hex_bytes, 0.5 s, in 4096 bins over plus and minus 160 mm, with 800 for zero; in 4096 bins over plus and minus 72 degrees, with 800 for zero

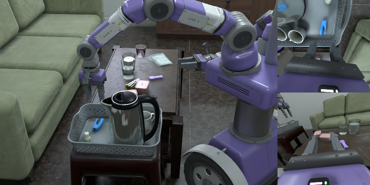R 212 782 1554, -99 0 -16, -16 0 99, 44. L -189 693 1095, 2 100 8, -96 0 29, 44. Camera 922, -1 53 85, 100 2 0

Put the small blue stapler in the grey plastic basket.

80080080080080080086F657841680800800800880
